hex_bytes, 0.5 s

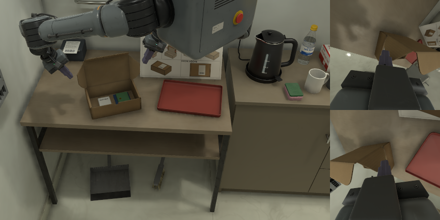R -75 1016 1426, -46 88 -12, 85 47 22, 0. L -405 1016 1307, 43 88 20, 80 -47 38, 0. Base. Camera 1202, 1 68 73, 100 -2 0

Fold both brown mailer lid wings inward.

8C67B380580283085EFFF8CD84C80D8098407A1FF6800800800
